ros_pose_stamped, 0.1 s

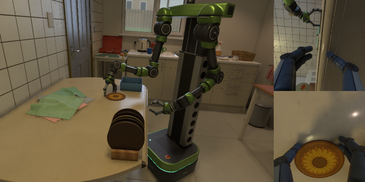R 537 -272 792, -1 -1 -100, -91 -42 1, 101, tips 0 -60 146, 12 58 146, -12 58 146. L 349 75 777, 76 -65 0, 0 0 -100, 36, tips 0 27 146, 12 -26 147, -12 -26 147. Base. Camera 1073 967 1342, -51 -78 -36, -85 52 6
right_pose: {position: {x: 0.5375, y: -0.2724, z: 0.7922}, orientation: {x: 0.841, y: -0.540, z: -0.001, w: 0.007}}
right_gripper: {position: 0.1011}
right_thumb: {thumb_x: 0.0000, thumb_y: -0.0599, thumb_z: 0.1461}
right_index: {index_x: 0.0115, index_y: 0.0582, index_z: 0.1464}
right_middle: {middle_x: -0.0115, middle_y: 0.0582, middle_z: 0.1465}
left_pose: {position: {x: 0.3488, y: 0.0753, z: 0.7770}, orientation: {x: -0.297, y: 0.642, z: -0.641, w: 0.298}}
left_gripper: {position: 0.0363}
left_thumb: {thumb_x: 0.0000, thumb_y: 0.0271, thumb_z: 0.1458}
left_index: {index_x: 0.0115, index_y: -0.0261, index_z: 0.1465}
left_middle: {middle_x: -0.0115, middle_y: -0.0264, middle_z: 0.1467}
base: {forward: 0.0000, left: 0.0000, turn_left: 0.000}

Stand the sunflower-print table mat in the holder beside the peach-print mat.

right_pose: {position: {x: 0.5311, y: -0.2349, z: 0.7905}, orientation: {x: 0.862, y: -0.507, z: -0.001, w: 0.007}}
right_gripper: {position: 0.1000}
right_thumb: {thumb_x: 0.0000, thumb_y: -0.0594, thumb_z: 0.1463}
right_index: {index_x: 0.0115, index_y: 0.0585, index_z: 0.1463}
right_middle: {middle_x: -0.0115, middle_y: 0.0578, middle_z: 0.1466}
left_pose: {position: {x: 0.3489, y: 0.0753, z: 0.7770}, orientation: {x: -0.297, y: 0.642, z: -0.641, w: 0.299}}
left_gripper: {position: 0.0362}
left_thumb: {thumb_x: 0.0000, thumb_y: 0.0272, thumb_z: 0.1458}
left_index: {index_x: 0.0115, index_y: -0.0262, index_z: 0.1468}
left_middle: {middle_x: -0.0115, middle_y: -0.0262, middle_z: 0.1467}
base: {forward: -0.0001, left: 0.0000, turn_left: 0.000}
